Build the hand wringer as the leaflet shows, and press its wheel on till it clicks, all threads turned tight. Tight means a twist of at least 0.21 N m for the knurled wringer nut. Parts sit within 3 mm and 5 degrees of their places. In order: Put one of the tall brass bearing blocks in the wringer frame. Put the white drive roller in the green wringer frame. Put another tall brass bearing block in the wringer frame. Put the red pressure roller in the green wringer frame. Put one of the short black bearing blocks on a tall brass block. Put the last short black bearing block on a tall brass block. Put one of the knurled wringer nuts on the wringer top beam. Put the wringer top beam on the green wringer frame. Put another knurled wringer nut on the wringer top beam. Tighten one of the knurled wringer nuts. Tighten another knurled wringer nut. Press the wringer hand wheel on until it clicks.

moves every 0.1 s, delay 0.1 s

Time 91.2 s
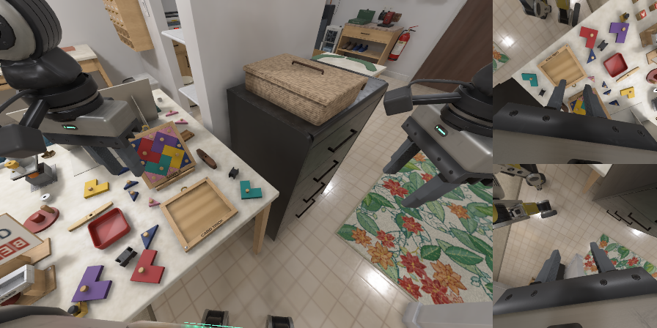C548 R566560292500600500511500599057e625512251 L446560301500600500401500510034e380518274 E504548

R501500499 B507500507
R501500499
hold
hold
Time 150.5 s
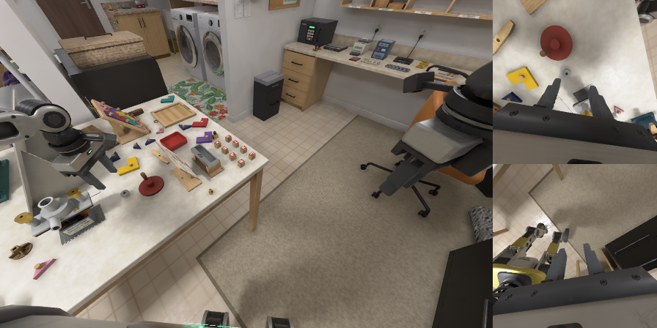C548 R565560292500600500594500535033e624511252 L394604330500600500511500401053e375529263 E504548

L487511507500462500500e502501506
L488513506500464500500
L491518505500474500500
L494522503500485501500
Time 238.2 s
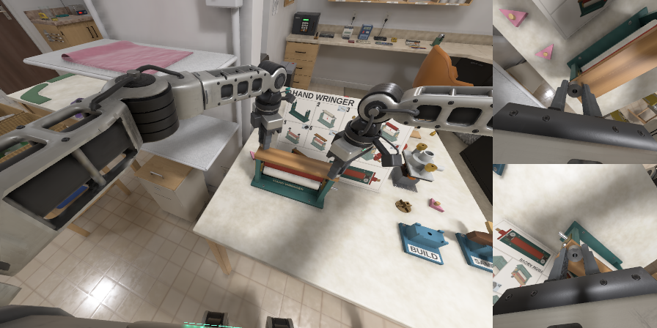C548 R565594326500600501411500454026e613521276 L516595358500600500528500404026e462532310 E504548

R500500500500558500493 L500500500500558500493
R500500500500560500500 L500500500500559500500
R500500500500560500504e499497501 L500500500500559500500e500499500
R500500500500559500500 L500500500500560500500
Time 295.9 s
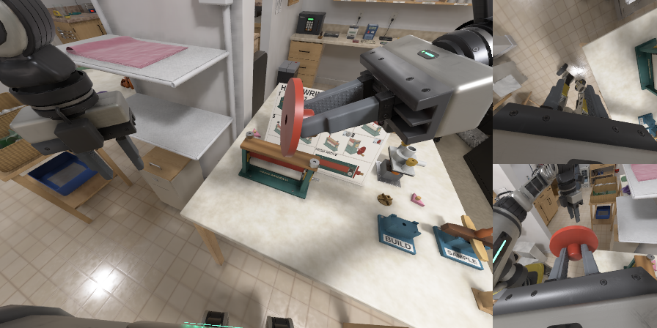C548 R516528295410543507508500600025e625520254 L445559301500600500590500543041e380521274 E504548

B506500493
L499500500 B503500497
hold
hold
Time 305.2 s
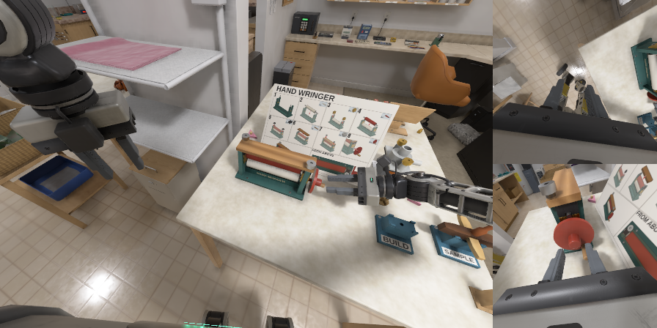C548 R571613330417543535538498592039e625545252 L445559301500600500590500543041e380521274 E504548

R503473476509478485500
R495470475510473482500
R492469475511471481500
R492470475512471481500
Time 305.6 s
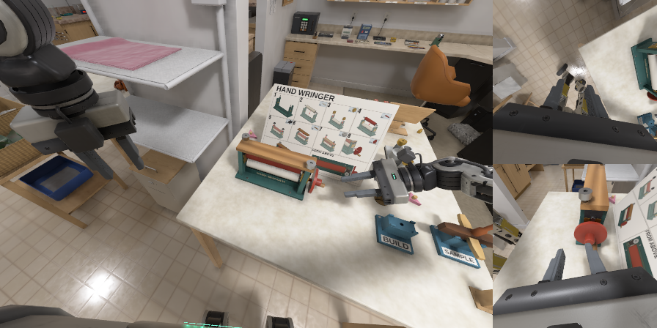C548 R572601319420559513502480598039e627536247 L445559301500600500590500543041e380521274 E504548

R493470475512470481500
R494469476511470480500
R495469478511471480500
R495469478511471481500e500486503
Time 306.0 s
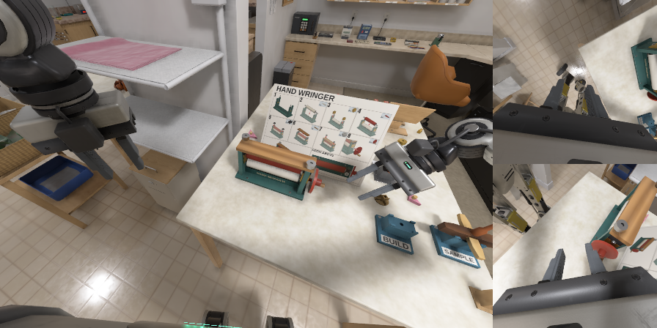C548 R569587309440580494453471583039e628531246 L445559301500600500590500543041e380521274 E504548

R495469478511471481500e499485505 Le500498499
R495468479512471481500
R495468479511471481500
R495468481511471481500
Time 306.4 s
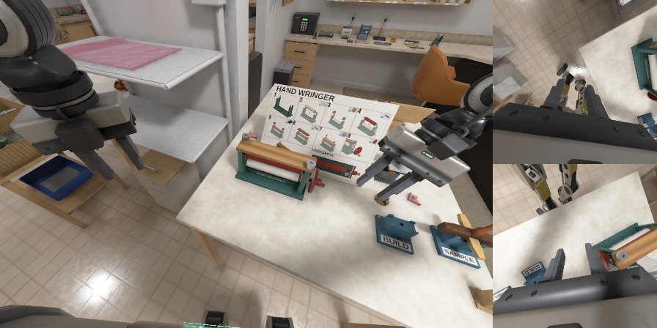C548 R567573299470595490416478550039e628524248 L445559301500600500590500543041e380520274 E504548

R496471483510474483500
R497475486508478485500
R498482490506484489500
R498489494503491494500
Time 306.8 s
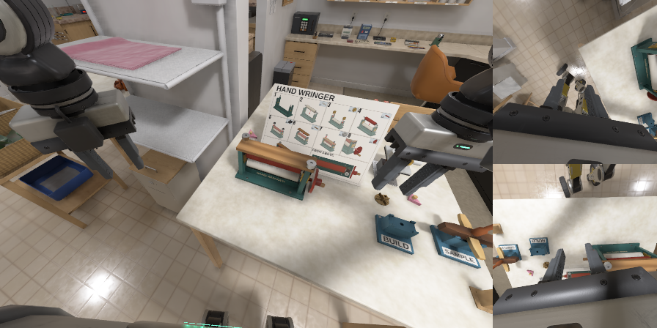C548 R566561292497600498401497514039e625519254 L445559301500600500590500543041e380520274 E504548

R499495497501496498500
hold
hold
hold
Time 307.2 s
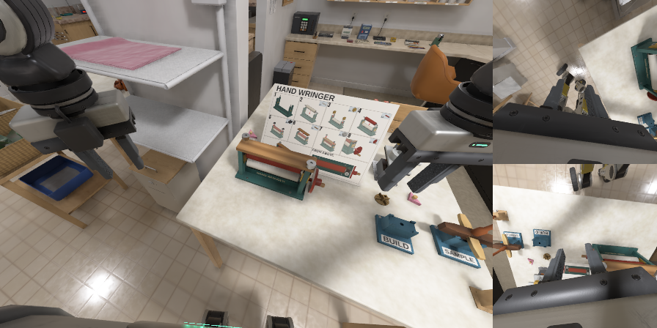C548 R565559291500600500400500508039e625518254 L445559301500600500590500543041e380520274 E504548

hold
hold
R499500501
hold
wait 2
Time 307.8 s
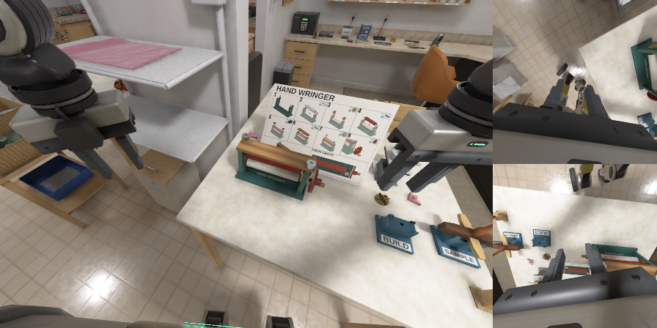C548 R565559292500600500400500508039e625518255 L445559301500600500590500543041e380520274 E504548

hold
hold
hold
hold
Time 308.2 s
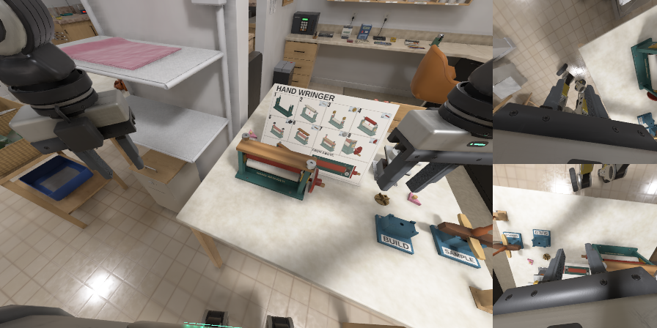C548 R565559292500600500400500508039e625518255 L445559301500600500590500543041e380520274 E504548

hold
hold
hold
hold
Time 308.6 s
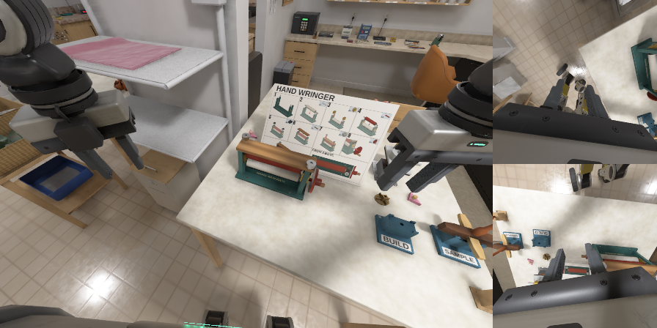C548 R565559292500600500400500508039e625518255 L445559301500600500590500543041e380520274 E504548

done
